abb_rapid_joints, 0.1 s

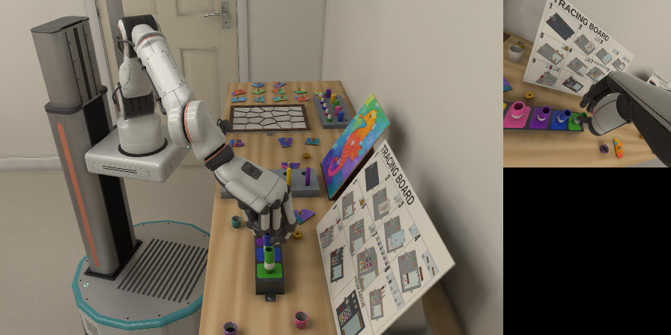R joints 49 37 70 22 56 -77, 638 -485 137, 7 -1 -100, 99 -10 7, 20, tips 21 46 177, 34 87 178, 9 87 178, -14 59 92, -31 56 82. Torso joints 435. Base. Camera 833 -1225 766, -25 82 -52, 96 28 -2
MoveAbsJ [49.0,36.6,69.5,22.4,55.9,-77.3], vmax, fine, tool0;
g_MoveTo 19.8;
Set_thumb [21.2,46.0,176.6];
Set_index [33.8,87.3,178.0];
Set_middle [9.0,86.9,178.1];
Set_ring [-14.4,59.0,91.6];
Set_little [-30.8,55.6,82.1];
Set_torso [434.9];
Set_base [0.0,0.0,0.0];

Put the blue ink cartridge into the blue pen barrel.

MoveAbsJ [47.9,29.4,79.7,25.0,53.0,-78.8], vmax, fine, tool0;
g_MoveTo 20.2;
Set_index [33.8,86.5,178.0];
Set_middle [9.0,86.8,178.1];
Set_ring [-14.6,58.4,91.9];
Set_little [-29.9,55.8,84.4];
